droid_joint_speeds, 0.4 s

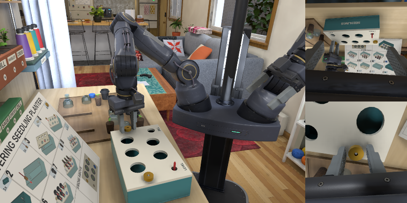R joints -123 -37 -115 102 -57 73 154, 441 -318 960, 1 0 -100, 80 -60 0, 35. L joints -2 -3 8 118 23 47 -72, 386 87 1123, 28 -62 -73, 91 40 0, 110. Torso joints 528. Base. Camera 1045 -21 1364, -86 -29 -41, -33 94 2

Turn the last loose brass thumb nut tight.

[0.11, -0.15, 0.23, -0.01, -0.15, 0.15, -1.33, 0.68, 0.00, 0.00, 0.00, 0.00, 0.00, 0.00, 0.00, 0.00, 0.000, 0.000, 0.000, 0.000]
